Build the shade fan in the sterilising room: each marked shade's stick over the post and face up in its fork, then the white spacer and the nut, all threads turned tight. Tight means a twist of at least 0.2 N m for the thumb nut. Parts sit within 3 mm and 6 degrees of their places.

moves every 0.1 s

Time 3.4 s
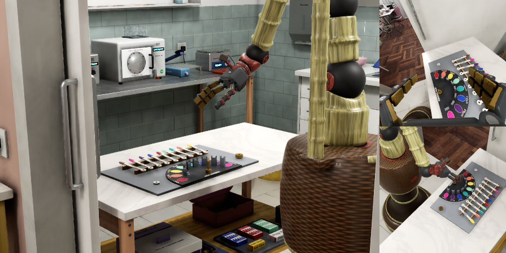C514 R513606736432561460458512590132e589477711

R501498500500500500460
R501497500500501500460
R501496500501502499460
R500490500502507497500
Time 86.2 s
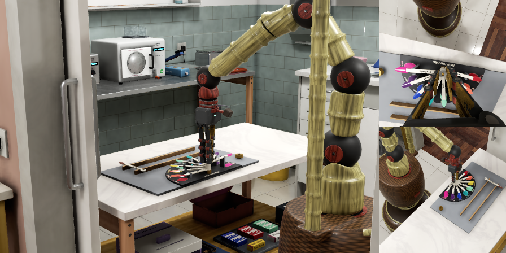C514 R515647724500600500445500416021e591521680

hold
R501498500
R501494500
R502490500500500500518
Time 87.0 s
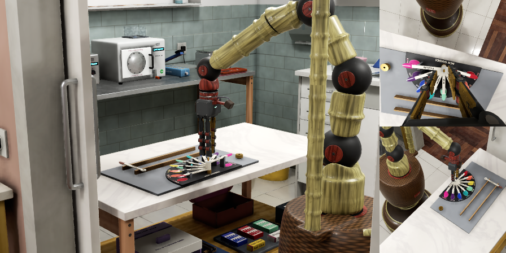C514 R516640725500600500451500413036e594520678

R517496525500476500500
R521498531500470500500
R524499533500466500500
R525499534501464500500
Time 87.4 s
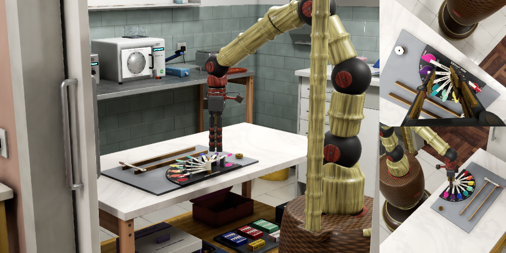C514 R524639738500600499490499400043e596520681

R525499535501464500500
R525499535501464500500
R525498536501464500500
R525499536502464500500
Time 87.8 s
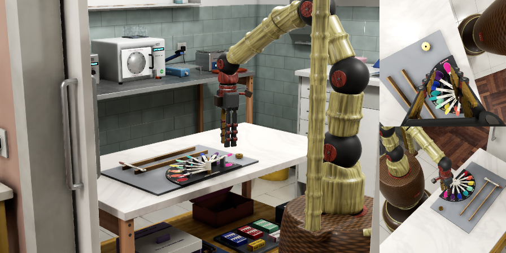C514 R534639753499600499542499409043e596520686

R524505535502464499500
R523511534501465499500
R521519529501470500500
R517524524501476500500
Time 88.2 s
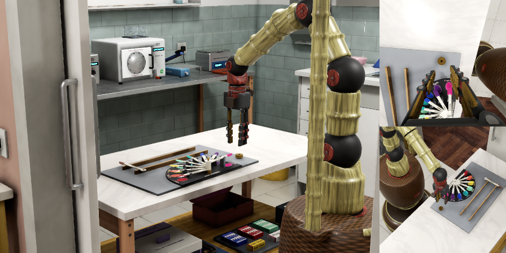C514 R543644767499600499581500441043e595523693

R511519515501484500500
R506510507501492500500
R503503501501497500500
hold
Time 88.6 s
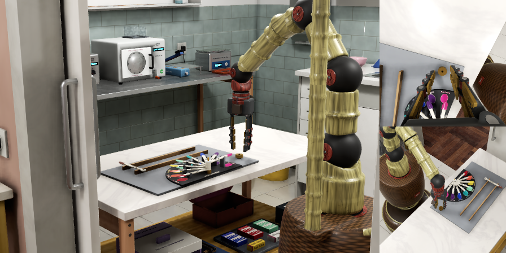C514 R546650772499600499589500454043e594524697

hold
hold
hold
R500505499
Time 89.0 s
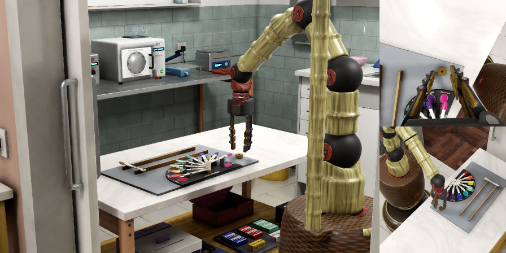C514 R546650771500600500589500454043e594524697

R499511498
R499514498
R499513499
R500509500
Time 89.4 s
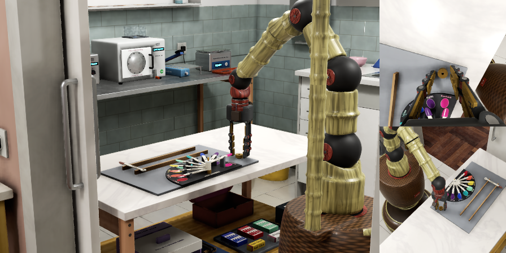C514 R545657771500600500589500454043e592526700

R501505500501500500480
R501501499
R501499499500500500500
hold
